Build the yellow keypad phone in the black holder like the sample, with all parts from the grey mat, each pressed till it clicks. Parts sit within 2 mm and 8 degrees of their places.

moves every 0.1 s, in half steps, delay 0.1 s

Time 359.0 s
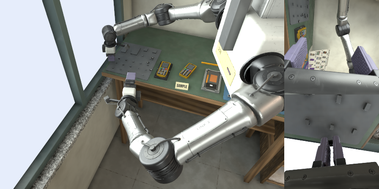C548 R456723519499600500507500400010e533656535 L491685433508500600501400500094e517651319

R583486480499512498500
R602496476498514500500
R611500474500516500500
R613502473500516500500e564476550
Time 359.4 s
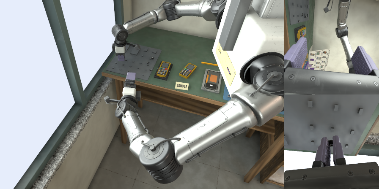C548 R474720515500600500498500400010e545654546 L491685433508500600501400500094e517651319

R613500473498516500500
R613500473499518498500
R613502473499518498500
R613502473500516500500
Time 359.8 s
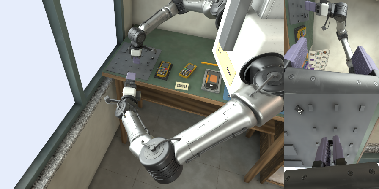C548 R498720509500600500486500401010e558649555 L491685434508500600500400500094e516651319

R613502473500516500500
R613502473499516498500
R609504474499516498500
R591508478498514500500
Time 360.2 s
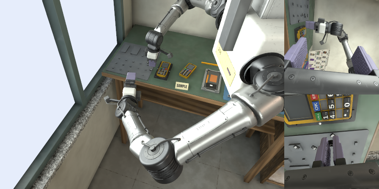C548 R521720503500600500475500403010e569643560 L491685433508500600500400500094e516651319

R570512483500510500500
R541516491500506500500
R519516496
R506510499
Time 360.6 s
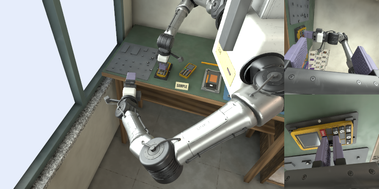C548 R534723500500600500468500405010e574641562 L491685433508500600500400500094e516651319

hold
hold
R498506501
R498512501
R500512500
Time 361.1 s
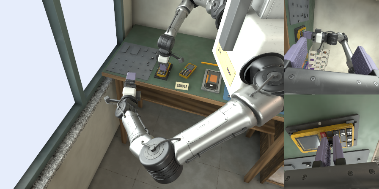C548 R534724500500600500468500405010e574642562 L491685433508500600500400500094e516651319

hold
R500502500
R500502500500500500503
hold
hold
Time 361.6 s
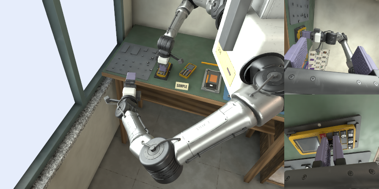C548 R534726500500600500468500405010e574643561 L491685433508500600500400500094e516651319

hold
hold
hold
hold
R500494500
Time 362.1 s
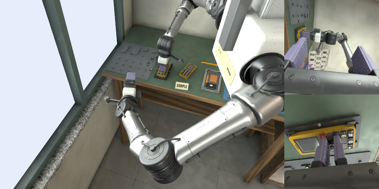C548 R534726500500600500468500405013e574643561 L491685433508500600500400500094e516651319

R500490498
R496492491
R493498484
R495504487
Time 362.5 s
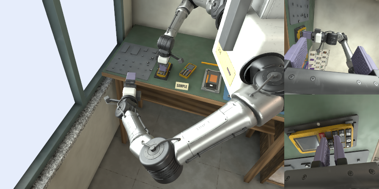C548 R533724499500600500468500405013e573643561 L491685434508500600500400500094e516651319

R497508495
R500512502
R502514500
R502512500
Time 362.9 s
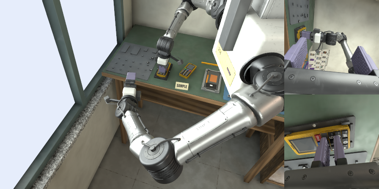C548 R533726498500600500468500405012e573645560 L491685434508500600501400500094e516651319

hold
hold
R502494500
R500478502500502498510
R493474513500510500500
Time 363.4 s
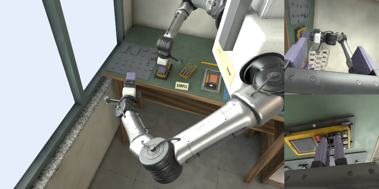C548 R533725498500600500468500405013e573645561 L491686433508500600501400500094e516651319

R485480531500524500500
R474492558500548500500
R462498584500568500500
R454500600500582500500
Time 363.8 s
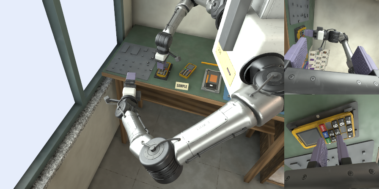C548 R530721504500600500452500413022e574639563 L491685433508500600500400500094e516651319

R451498606500586500500
R458502591500576500500
R467504570500558500500
R482508541500534500500
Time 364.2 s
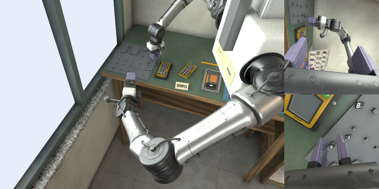C548 R521721525500600500411500454022e577631565 L491685434508500600501400500094e517651319

R491508521502516500500
R497508505
hold
hold
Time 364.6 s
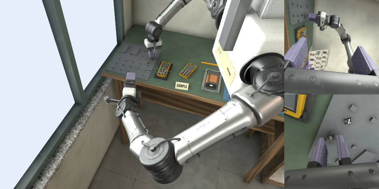C548 R518723530500600500405500469022e577631565 L491685433508500600500400500094e516651319

hold
R500510500
R500518500
R500522498
R500518498500500502500
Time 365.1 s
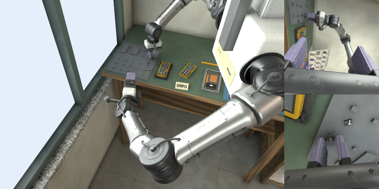C548 R518725530500600500405501469022e576632564 L491685433508500600500400500094e516651319

R500512500
R500508502
hold
hold
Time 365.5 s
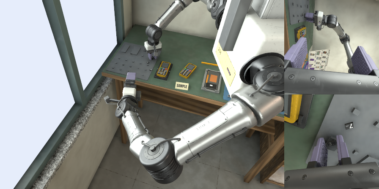C548 R518728530500600500405500469022e576634564 L491685433508500600500400500094e516651319

R502500499500500500488
hold
R500500500
hold
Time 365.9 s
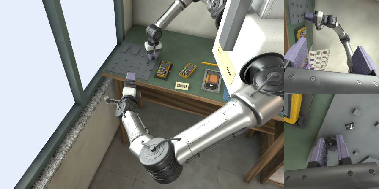C548 R519728530500600500405500469022e576634564 L491685433508500600500400500094e516651319

hold
hold
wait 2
R500482500
R500466500500498500500
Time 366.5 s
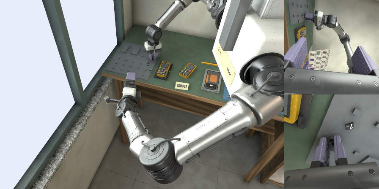C548 R519728530500600500405500469014e576634564 L491685433508500600500400500094e516651319

R503464497500486500500
R507474487500472500500
R516486475500448500500
R522494466500424500500
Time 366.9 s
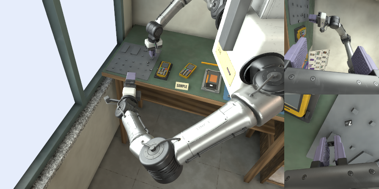C548 R519722529499600500409500460014e577630565 L491685434508500600501400500094e516651319

R526500461500410498500
R526502459500404498500
R526502457500400500500
R529500455500400500500
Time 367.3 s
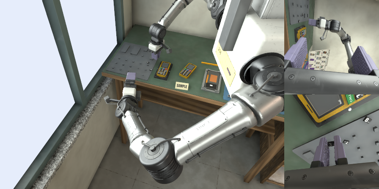C548 R524721521500600500448500414014e577630565 L491685433508500600500400500094e516651319

R529500455500400500500
R526500457500400500500e489508495
R526500457500400498500e489512495
R524498456500400500500
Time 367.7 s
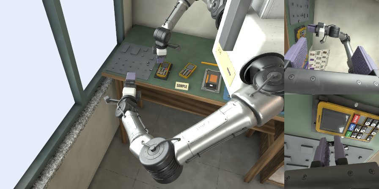C548 R530721512500600500518500402014e576632564 L491685433508500600500400500094e516651319

R529502455500400498500
R528502457500404500500
R523506462500416500500
R519508472500434500500
